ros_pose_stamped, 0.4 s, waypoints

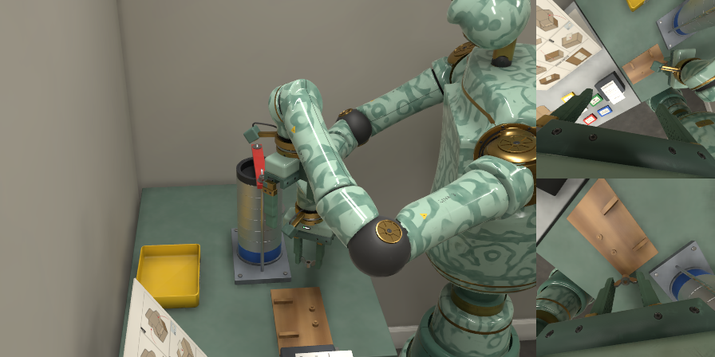R 406 66 124, 0 -1 -100, 96 -27 0, 38. L 435 233 377, 0 0 -100, -55 -83 0, 110. Base. Camera 362 1235 1043, 10 -85 -52, -99 -12 1
right_pose: {position: {x: 0.4064, y: 0.0658, z: 0.1238}, orientation: {x: 0.796, y: 0.605, z: -0.003, w: 0.002}}
right_gripper: {position: 0.0375}
left_pose: {position: {x: 0.4351, y: 0.2328, z: 0.3766}, orientation: {x: -0.957, y: 0.288, z: 0.001, w: 0.001}}
left_gripper: {position: 0.1100}
base: {forward: 0.0000, left: 0.0000, turn_left: 0.000}

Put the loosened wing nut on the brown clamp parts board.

right_pose: {position: {x: 0.3930, y: 0.1036, z: 0.0626}, orientation: {x: 0.796, y: 0.605, z: 0.001, w: 0.002}}
right_gripper: {position: 0.0277}
left_pose: {position: {x: 0.4354, y: 0.2323, z: 0.3761}, orientation: {x: -0.958, y: 0.286, z: -0.002, w: -0.001}}
base: {forward: 0.0002, left: 0.0002, turn_left: 0.000}
